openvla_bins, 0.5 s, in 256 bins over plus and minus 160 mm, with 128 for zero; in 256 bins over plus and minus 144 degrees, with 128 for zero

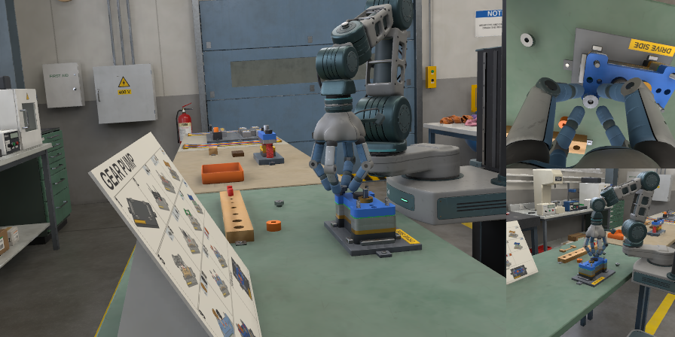R 194 33 1107, 6 98 17, -50 17 -85, 35, tips 0 -27 157, 27 0 157, 0 27 157, -27 0 157. Base. Camera 1177, -6 -99 -16

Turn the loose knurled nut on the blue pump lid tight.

128 128 128 124 72 119 55 128 128 128 128 128 128 128 128 128 128 128 128 128 128 128
